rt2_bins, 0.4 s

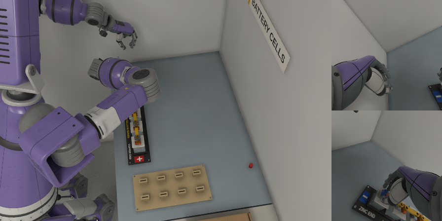R 472 9 110, 1 -1 -100, 75 -66 1, 22, tips 15 28 125, 24 66 125, 6 65 125, -10 40 65. L 594 123 243, 0 0 -100, -91 42 0, 18, tips 15 -30 124, 23 -63 125, 6 -63 126, -10 -40 66. Base. Camera -60 -689 1179, 42 39 -82, 64 -77 -4

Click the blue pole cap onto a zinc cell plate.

0 137 120 137 128 128 128 196 128 128 128 128 128 128 128 128 128 128 128 128 128 128 128 128 128 128 207 128 128 128 128 128 128 128 128 128 128 128 128 128 128 128
